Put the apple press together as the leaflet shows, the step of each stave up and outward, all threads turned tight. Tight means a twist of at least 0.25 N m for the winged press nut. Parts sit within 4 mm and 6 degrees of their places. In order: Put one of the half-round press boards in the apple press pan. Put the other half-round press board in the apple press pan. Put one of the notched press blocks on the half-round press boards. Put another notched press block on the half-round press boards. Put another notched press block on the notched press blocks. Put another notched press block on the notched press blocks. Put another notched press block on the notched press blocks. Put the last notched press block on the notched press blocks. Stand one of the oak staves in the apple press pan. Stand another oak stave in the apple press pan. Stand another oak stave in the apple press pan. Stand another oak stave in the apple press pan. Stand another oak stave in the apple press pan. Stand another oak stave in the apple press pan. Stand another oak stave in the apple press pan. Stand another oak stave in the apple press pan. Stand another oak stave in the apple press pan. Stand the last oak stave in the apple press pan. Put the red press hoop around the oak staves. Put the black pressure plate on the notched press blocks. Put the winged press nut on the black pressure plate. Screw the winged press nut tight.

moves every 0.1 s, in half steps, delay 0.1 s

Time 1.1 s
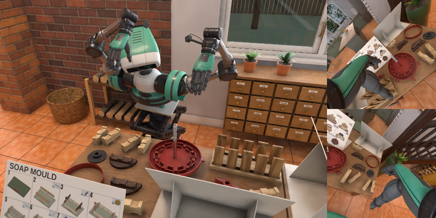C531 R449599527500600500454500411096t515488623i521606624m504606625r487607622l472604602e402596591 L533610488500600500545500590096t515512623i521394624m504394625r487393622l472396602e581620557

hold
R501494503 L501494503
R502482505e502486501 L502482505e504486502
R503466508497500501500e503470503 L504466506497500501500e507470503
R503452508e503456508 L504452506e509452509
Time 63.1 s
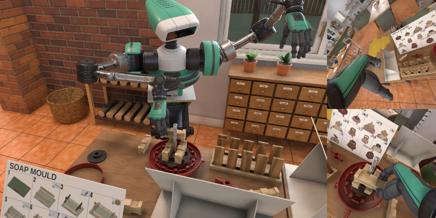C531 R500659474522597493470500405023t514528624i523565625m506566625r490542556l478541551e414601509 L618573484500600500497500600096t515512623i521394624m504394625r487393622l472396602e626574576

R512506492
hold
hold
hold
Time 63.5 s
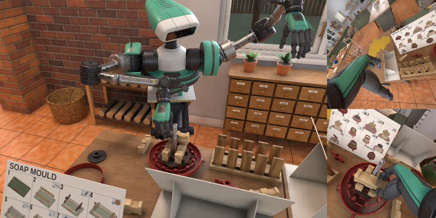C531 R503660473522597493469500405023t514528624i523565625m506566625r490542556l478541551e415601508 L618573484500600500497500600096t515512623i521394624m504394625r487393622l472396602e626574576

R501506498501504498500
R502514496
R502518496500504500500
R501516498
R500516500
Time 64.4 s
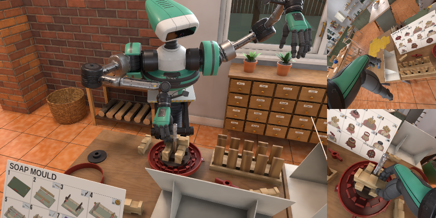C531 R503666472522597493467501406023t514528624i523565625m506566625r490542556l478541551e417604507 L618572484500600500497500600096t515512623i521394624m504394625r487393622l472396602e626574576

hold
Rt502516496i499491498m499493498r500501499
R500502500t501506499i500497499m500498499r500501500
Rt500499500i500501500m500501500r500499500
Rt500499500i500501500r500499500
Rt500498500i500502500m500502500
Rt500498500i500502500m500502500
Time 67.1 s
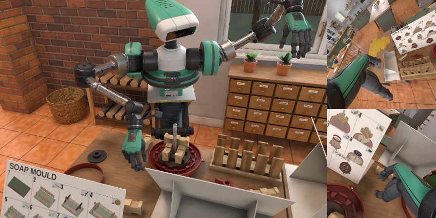C531 R471670427521598496477501403036t515521624i524572626m506572625r490540566l479539560e408608513 L618573484500600500497500600096t515512623i521394624m504394625r487393622l472396602e626574576

R433546406497496501500
R442540425
R455532444
R469520462
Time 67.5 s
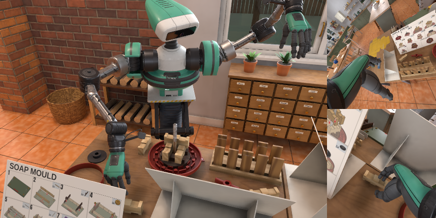C531 R458679410521598496480501402036t515521624i524572626m506572625r490540566l479539560e414614509 L618573484500600500497500600096t515512623i521394624m504394625r487393622l472396602e626574576

R480514476
R492508490
hold
hold
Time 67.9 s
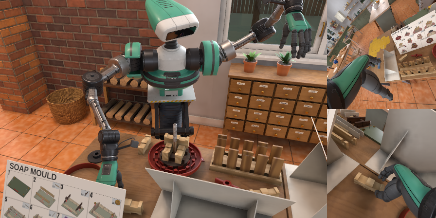C531 R454682406521598496479500402036t515521624i524572626m506572625r490540566l479539560e416615508 L618573484500600500497500600096t515512623i521394624m504394625r487393622l472396602e626574576

R500498500
R500500500t500498500i500502500m500503501
R501510498
R501522498m500502500
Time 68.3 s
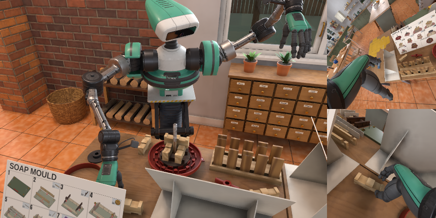C531 R454683405521598496479500402039t515520624i524574626m506574626r490540566l479539560e416616508 L618573484500600500497500600096t515512623i521394624m504394625r487393622l472396602e626574576

R501530498
R500530500
R500526500
R500520500
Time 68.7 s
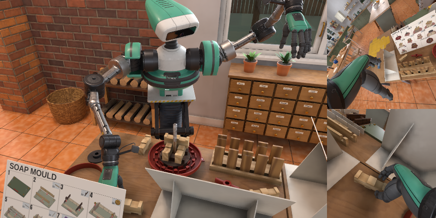C531 R454688405521598496479500402040t515519624i524574626m506574625r490540566l479539560e417619507 L618573484500600500497500600096t515512623i521394624m504394625r487393622l472396602e626574576

hold
hold
hold
Rt500505500i500494500m500495500
hold
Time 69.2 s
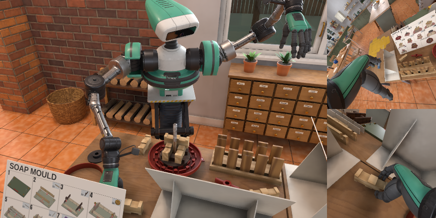C531 R454690405521598496479500402037t515520624i524573626m506573625r490540566l479539560e418619507 L618573484500600500497500600096t515512623i521394624m504394625r487393622l472396602e626574576

Rt500505500i500494500m500495500
Rt500504500i500494500m500495500
Rt500504500i500494500m500495500
Rt500501500i500499500m500495500
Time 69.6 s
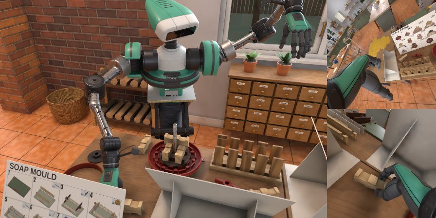C531 R454690405521598495479500402026t515525625i524566626m506566625r490540566l479539560e418619507 L618573484500600500497500600096t515512623i521394624m504394625r487393622l472396602e626574576

Rt500499500m500498500
Rt501509498i499494498m500497499r500500499l500500499
Rt501518495i499490497m500494497r500500497l500500498
Rt502524493i498487496m499491496l501500497
Rt502522493r500500497
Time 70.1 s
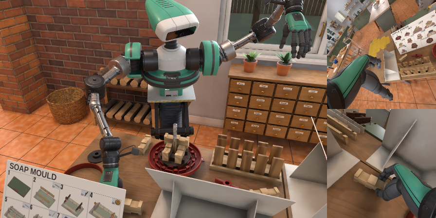C531 R454690405521598496479500402023t515526624i524564625m507565625r490540564l479539558e418619507 L618573484500600500497500600096t515512623i521394624m504394625r487393622l472396602e626574576

Rr500500497l501501497
R499490502r500500497
R501476503r500500497l500500498
R505460513r500500497l500500498e481474507
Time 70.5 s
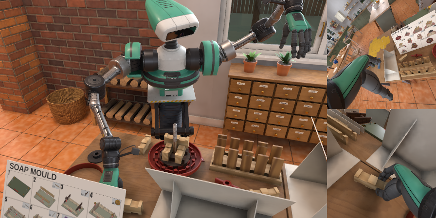C531 R454689405521598496479500402023t515527624i524564625m506565625r490540561l479540555e417619507 L618573484500600500497500600096t515512623i521394624m504394625r487393622l472396602e626574576

R515450531e470466513
R525440555500502500500r500501498l500501498e456460524
R541428580500504500500
R554424595501506498500
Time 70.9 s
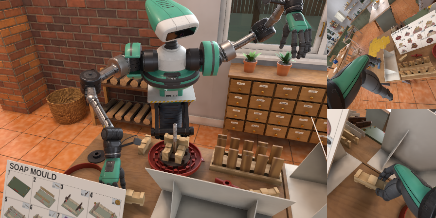C531 R458678413521598495478499402023t515527624i524564625m506565625r490540558l479540552e409611512 L618573484500600500497500600096t515512623i521394624m504394625r487393622l472396602e626574575

R564428601501506498500t502521494r499501499l500501499
R575436600502508496500
R586444596502508496500e498474504
R594456593501506498500r500502499l500501499e516474490
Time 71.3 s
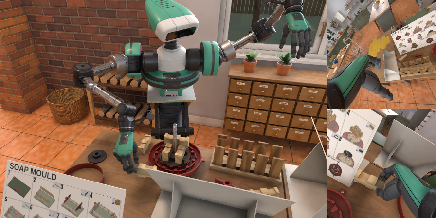C531 R472664433522597493473499404023t514527624i523564625m506565625r490541557l478541551e404605516 L618572484500600500497500600096t515512623i521394624m504394625r487393622l472396602e626574576

R601466592501506498500e530476478
R593482586501506498500e536482475
R575494572
R555504553
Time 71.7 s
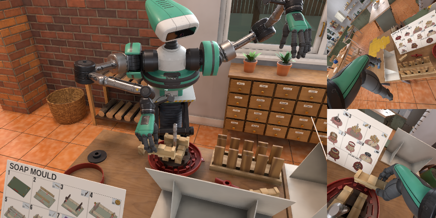C531 R492658452522597491468499405023t514527624i523564625m506565625r490543556l478542551e410601512 L618572484500600500497500600096t515512623i521394624m504394625r487393622l472396602e626574576

R536510536503500499500
R522508523
R514506517
R510504511
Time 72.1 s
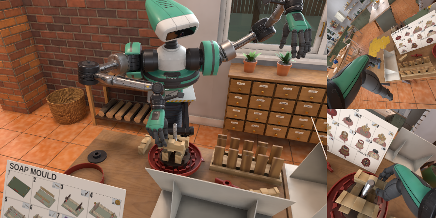C531 R497660458523597492468500405023t514527624i523564625m506565625r490543556l478542551e413602510 L618573484500600500497500600096t515512623i521394624m504394625r487393622l472396602e626574576

hold
hold
hold
R500506500501500498500
R499514502502500496500
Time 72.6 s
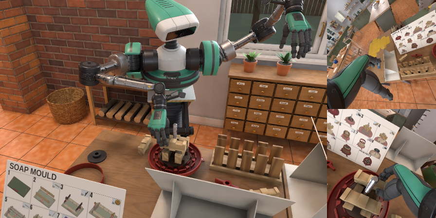C531 R498660459523597492468500405023t514527624i523564625m506565625r490543556l478542551e414603509 L618573484500600500497500600096t515512623i521394624m504394625r487393622l472396602e626574576

R499518502
R500518500
R500516500
R500514500
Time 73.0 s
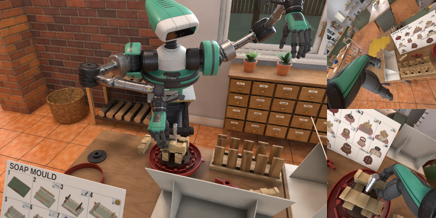C531 R498664459524597493468501405023t514527624i523564625m506565625r490543556l478542551e413605509 L618573484500600500497500600096t515512623i521394624m504394625r487393622l472396602e626574576

R500508500
hold
hold
hold
Li501500500r500508501l500501501
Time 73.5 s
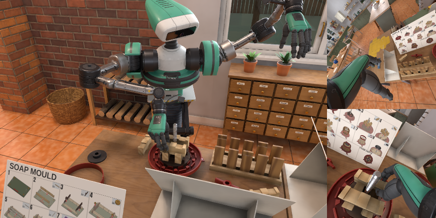C531 R498666459524597493468501405023t514527624i523564625m506565625r490543556l478542551e413605509 L618573484500600500497500600096t515512623i521394624m504394625r487393622l472396602e626574576

Li502500500m501500500r500538496l502520507
Lm502500500r502562471l505552498
Li502500500r502552451l507561471
Lr503524453l505539452
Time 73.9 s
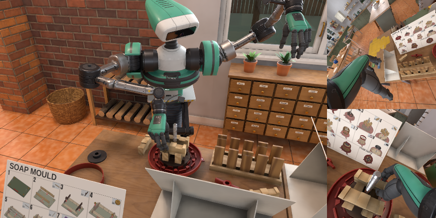C531 R498666459524597493468501405023t514527624i523564625m506565625r490543556l478542551e413605509 L618573484500600500497500600096t515512623i523395624m506394625r489456592l477450598e626574576

Lr501504474l502512465
Ll500499484
Ll501500497
Ll501500498
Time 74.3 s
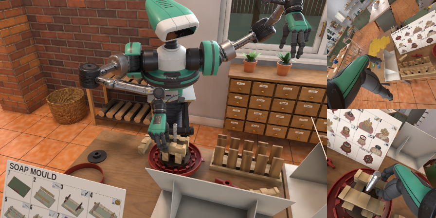C531 R498666459524597493468501405023t514527624i523564625m506565625r490543556l478542551e413605509 L618573484500600500497500600096t515512623i524395624m506394625r490460567l479462562e626574576

L504500502l500500498
L512502503499496502500l500500499
L522506505498494505500l500499499e505510509
L529510509497492507500e507514514
L535514509499492508500e509518515
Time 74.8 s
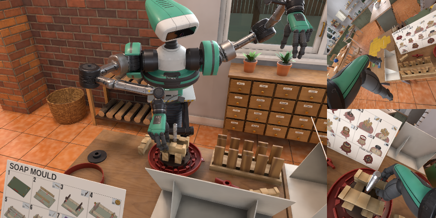C531 R498666459524597493468501405023t514527624i523564625m506565625r490543556l478542551e413605509 L622574485497600499493501600096t515512623i524395624m506394625r490460566l479461560e627576577

L542518510498490510500e510522516
L548524511497488512500e512528517
L550530512496488514500e514534517
L549536509497488516500e514540517
